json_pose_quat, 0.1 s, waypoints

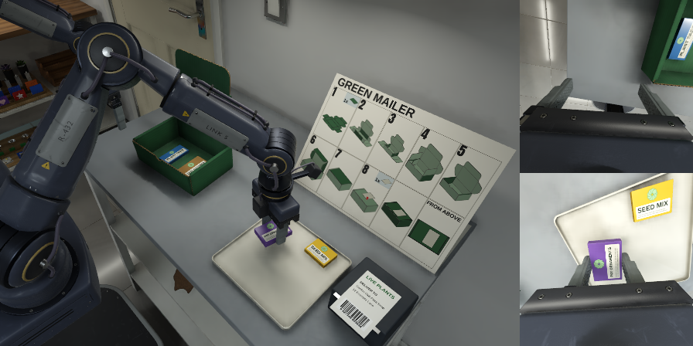R 481 -390 57, 0 0 -100, -24 -97 0, 48. L 407 181 112, 0 1 -100, 10 -99 -1, 110. Base. Camera 89 -736 711, 52 52 -68, 71 -70 1
{"right": {"position": [0.481, -0.390, 0.057], "rotation": [0.002, 0.993, -0.122, 0.000], "gripper": 0.048}, "left": {"position": [0.407, 0.181, 0.112], "rotation": [0.003, -0.999, -0.051, 0.001], "gripper": 0.110}, "base": [0.000, 0.000, 0.000]}

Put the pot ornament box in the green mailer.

{"right": {"position": [0.494, -0.327, 0.091], "rotation": [0.002, 0.997, -0.073, 0.001], "gripper": 0.038}, "left": {"rotation": [0.002, -0.999, -0.051, -0.003]}, "base": [0.000, 0.000, -0.001]}
